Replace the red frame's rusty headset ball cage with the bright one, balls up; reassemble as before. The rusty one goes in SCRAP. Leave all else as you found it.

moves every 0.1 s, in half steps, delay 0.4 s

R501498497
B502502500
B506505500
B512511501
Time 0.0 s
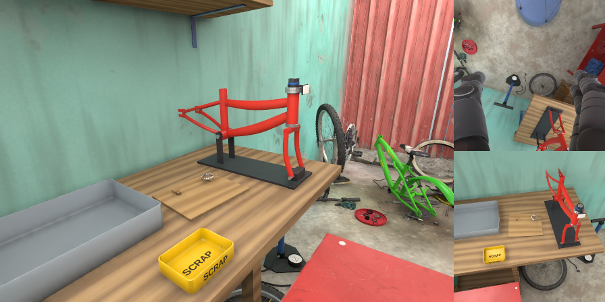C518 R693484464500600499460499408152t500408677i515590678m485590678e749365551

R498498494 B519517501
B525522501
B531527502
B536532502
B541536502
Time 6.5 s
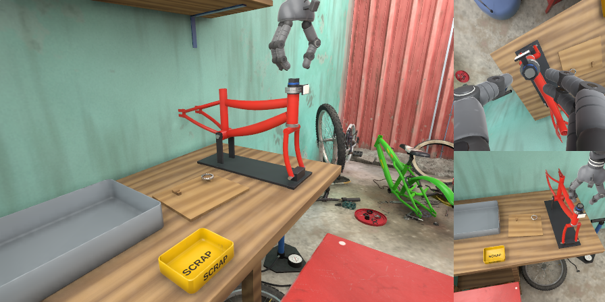C518 R553497457500600499406500467049t500462675i515534676m485534676e638382519

R498510496502540499500t500505500i500495500m500495500
R498518496501556502500t500505500i500495500m500495500e491522508
R498520496501564502500t500504499i500497499m500497499e492524512
R500520496501554502500t500517495i500487497m500487497e491524510
R500520496500536500500t500505499i500496499m500496499e493522509
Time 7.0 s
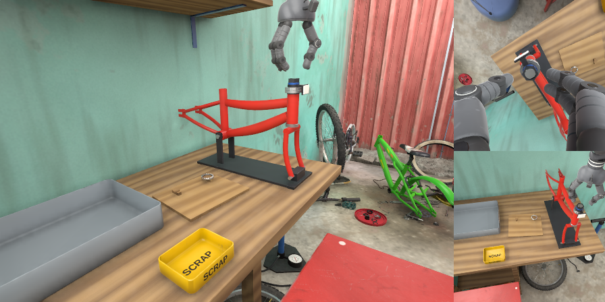C518 R554498457501600500403501476054t500461677i515538678m485538678e638382519

R501526497500518500500t500515496i500488498m500488498e492522508
R501528497t500493503i500504502m500504502
R501518497
R501506497t500489503
Rt500495501
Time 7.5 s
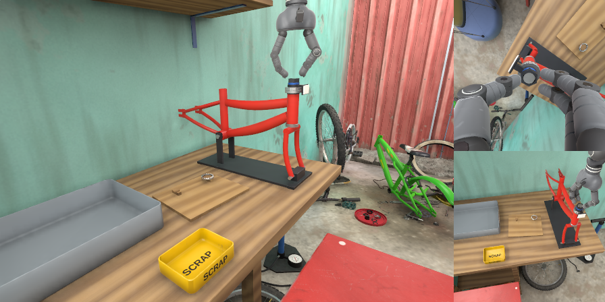C518 R553504457500600500402500520032t500473674i515528676m485528676e635387520

Rt500499500
hold
hold
hold
R501496497
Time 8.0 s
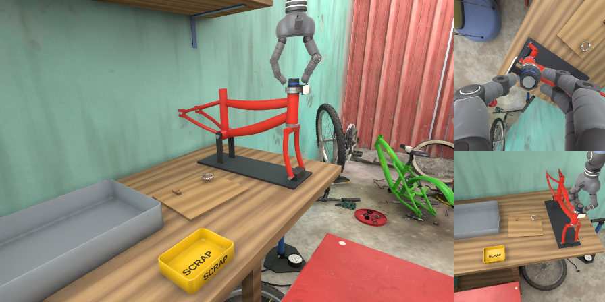C518 R553507457500600500402500521043t500466677i515531678m485531678e634389521

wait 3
R502498499
R500498500t500504500i500496500m500496500
R500498500t500512500i500488500m500488500
Rt500512500
Rt500505499i500496499m500496499
Rt500510495i500495497m500495497
Rt500517492i500489495m500490495
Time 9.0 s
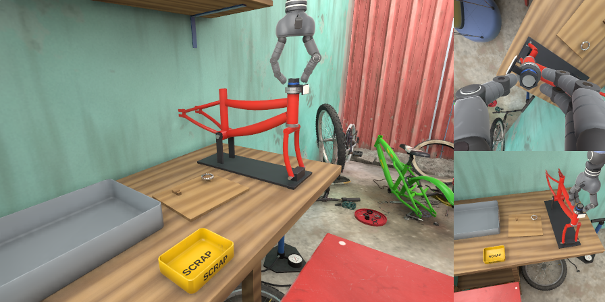C518 R553507458500600500402500521039t500468677i515530678m485530678e634389521

R498498496500494500500t500519492i500487495m500488495
R498496496500460500500t500520492i500486495m500488496
R498494496500424500500t500520493m500489497e502488495
R498494496500404500500i500486496
R500496496500400500500m500490497e506482493
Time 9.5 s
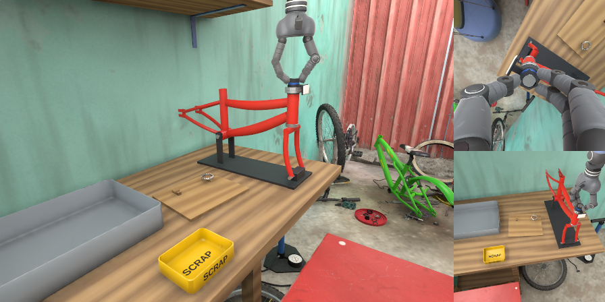C518 R553508458500600500402500520024t500475676i515522677m485520676e634390521

R501496497500398500500
R499496498500400500500e503484492
R499496498500402500500
R501496497500402500500e502482490
R500496496500402500500
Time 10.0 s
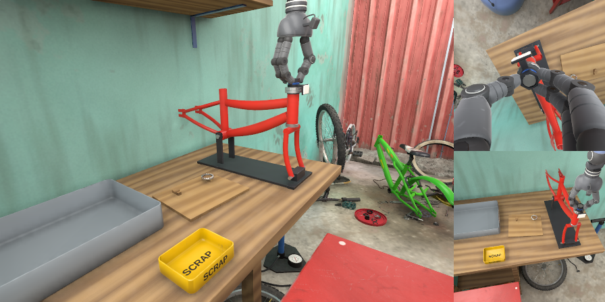C518 R553507458500600500413500450023t500475676i515522677m485520676e635386519

R500496496502402499500e501482487
R501496497502400499500
R501496497500402500500e501482487
R501496497500402500500
R501496497500402500500e501482487
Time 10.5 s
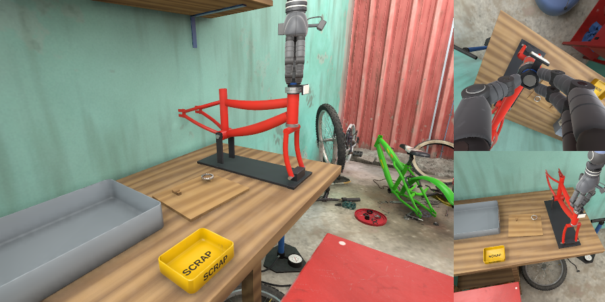C518 R553507458500600500486500401023t500476676i515522677m485520677e636381517

R501496497502402499500i500484494
R502496499502402499500e500482485
R502496499500402500500
R502496499500402500500e503480486
R502496499500402500500
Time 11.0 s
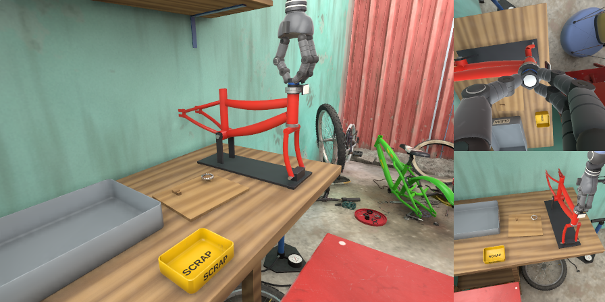C518 R553507457500600499569499428023t500476676i515523678m485520677e636376513

R502496499500402500500e499480483
R502496499500402500500
R501496502501402502500e501480482
R501496502501402502500
R501496502500402500500e500480480
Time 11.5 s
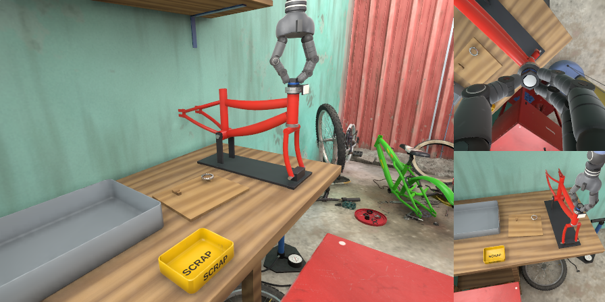C518 R553507457501600500600499501023t500476676i515523677m485520677e636370508

R501496502500404500500
R500496500500402500500
R500496500500402500500e499480477
R498496501500402500500
R498496501500402500500
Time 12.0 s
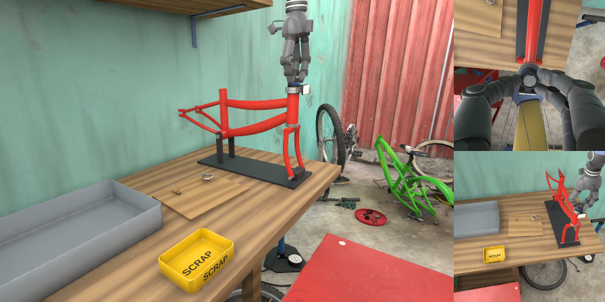C518 R553507457500600500553500585023t500476676i515522677m485520677e636364503

R498496501500410500500t500514495i500489497m500493498
R500496500501446502500t500504499i500497499m500498500
R500496500501480502500t500499500i500501500m500501500e499506507
Rt500498500i500503500m500503500e497518519
Rt500498500i500504500m500504500e496522521
